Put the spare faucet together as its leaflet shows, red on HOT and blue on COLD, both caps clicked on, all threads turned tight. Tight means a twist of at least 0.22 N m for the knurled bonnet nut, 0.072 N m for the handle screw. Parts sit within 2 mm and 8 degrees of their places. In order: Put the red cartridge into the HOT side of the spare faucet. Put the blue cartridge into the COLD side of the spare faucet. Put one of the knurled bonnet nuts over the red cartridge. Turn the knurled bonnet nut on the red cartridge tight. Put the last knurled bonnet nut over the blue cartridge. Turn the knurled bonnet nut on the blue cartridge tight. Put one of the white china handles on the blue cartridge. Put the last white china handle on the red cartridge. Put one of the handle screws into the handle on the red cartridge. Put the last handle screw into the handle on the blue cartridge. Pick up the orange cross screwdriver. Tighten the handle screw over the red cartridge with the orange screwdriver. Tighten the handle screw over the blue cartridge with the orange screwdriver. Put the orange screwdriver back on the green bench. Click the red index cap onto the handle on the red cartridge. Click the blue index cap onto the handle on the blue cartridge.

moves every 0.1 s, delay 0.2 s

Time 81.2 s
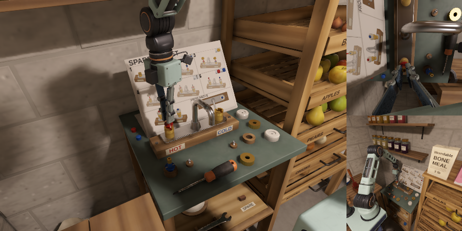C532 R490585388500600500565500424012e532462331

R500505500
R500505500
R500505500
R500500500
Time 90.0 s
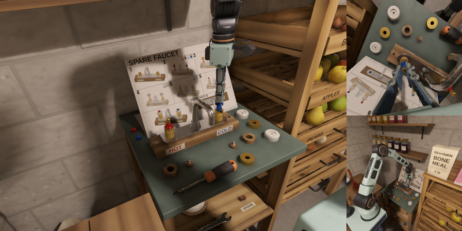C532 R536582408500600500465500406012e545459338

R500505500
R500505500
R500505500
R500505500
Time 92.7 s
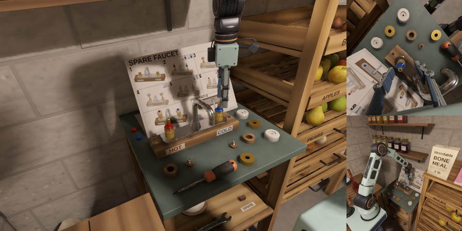C532 R538580402500600500499500400062e549455335

R508504476499453499500
R507505477499453499500
R507506479500453499500
R507507479499453500500
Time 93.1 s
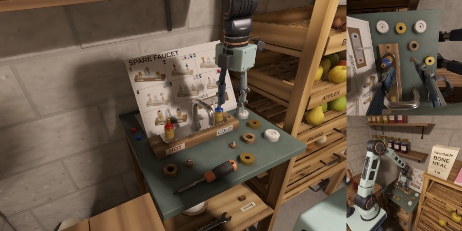C532 R542581391500600500567500425062e558449330

R507508478499453500500
R506510479500453499500
R506511479500453499500
R506512480499453500500
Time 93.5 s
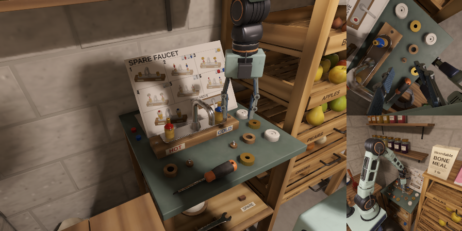C532 R545584382500600500599500488062e564447328

R506513480499453500500
R505515480500453499500
R504518480500453499500
R504521482500454500500
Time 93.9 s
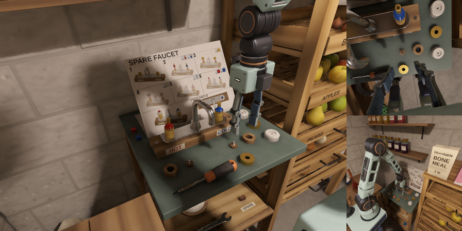C532 R548589373500600500583500557062e568446328

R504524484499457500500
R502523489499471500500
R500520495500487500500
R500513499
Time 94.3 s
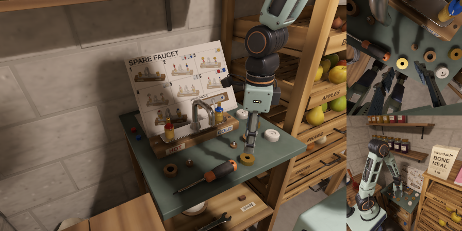C532 R550598365500600500527500596062e570448334

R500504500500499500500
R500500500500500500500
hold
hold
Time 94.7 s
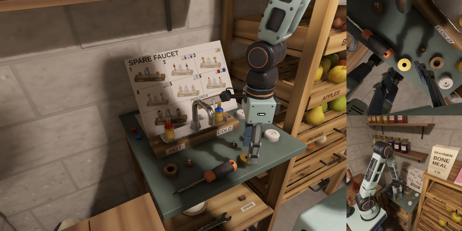C532 R550604363500600500514500599062e568452338

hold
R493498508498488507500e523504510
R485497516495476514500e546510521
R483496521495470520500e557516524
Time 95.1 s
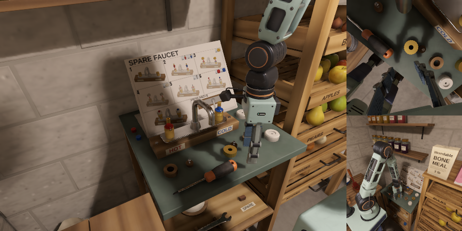C532 R550604363500600500515500599062e568451338

R482495520497469522500e562523524
R485497517500475519500e556525521
R489502513501483514500e540524518
R493504506500491508500e522516511
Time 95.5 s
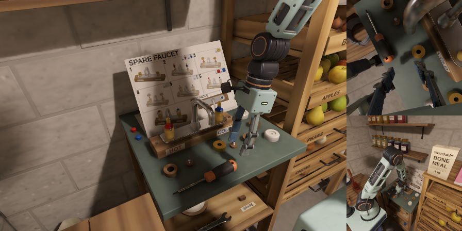C532 R542602370477597488473505596062e589458348

hold
R500500501
hold
R500500501500501500500
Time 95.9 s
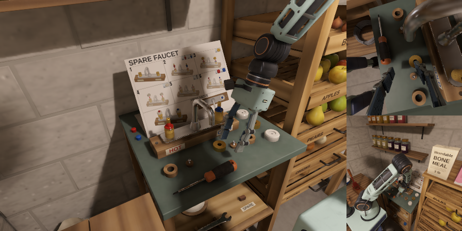C532 R539603374467593484457501591062e600465353

R499498503496512500500
R499495507491526499500
R501492509487536499500
R503490507484542499500
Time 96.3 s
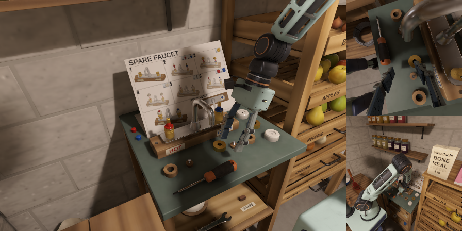C532 R539603375466592484464503593062e600465353

R506490505482544499500
R506490505481545499500
R506491505480543499500
R506491504479543500500
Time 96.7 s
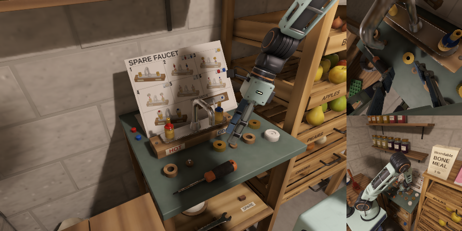C532 R540598378459590486525526593062e600462350

R505491504478543500500
R505491504477543500500
R500496505477541500500
R495502503476542501500
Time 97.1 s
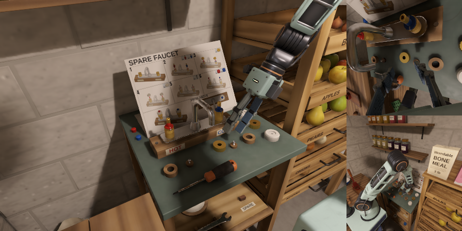C532 R543594380451587488574548546062e599459347

R492507501474542501500
R492508500474541501500
R491508501474539501500
R491509500473539502500
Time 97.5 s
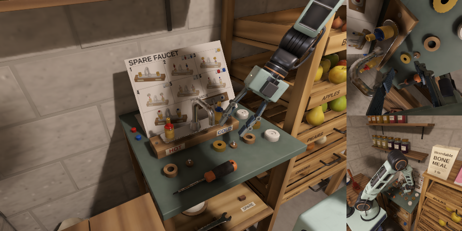C532 R541595381444582490582552474062e596460349

R491510500472539502500
R491511499471538502500
R489512499474533502500
R489512499481524501500
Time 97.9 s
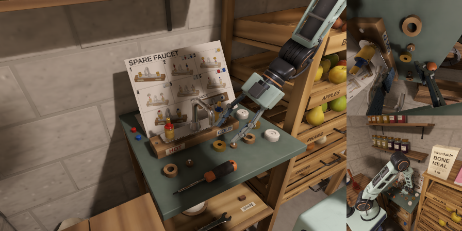C532 R537598381438578492547529416062e594464354

R493508499489514501500
hold
hold
hold
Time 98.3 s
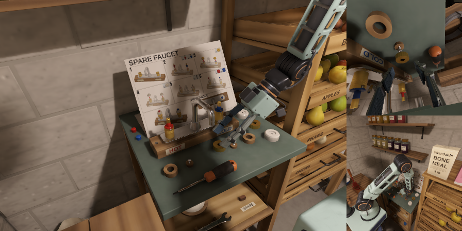C532 R533603381434574493511500401062e593468358

R499508500
R499516500
R499517500
R500512500
